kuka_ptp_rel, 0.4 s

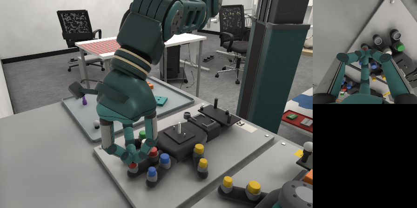R joints -71 45 48 -16 -57 -155, 298 556 70, 0 0 -100, -64 -77 0, 0, tips 0 -8 153, 6 4 153, -7 4 153. Torso joints 717. Base. Camera 211 845 332, 12 -88 -47, -99 -12 -3

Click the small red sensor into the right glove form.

PTP_REL {A1 0.01, A2 0.23, A3 -1.61, A4 -0.26, A5 1.27, A6 0.43}
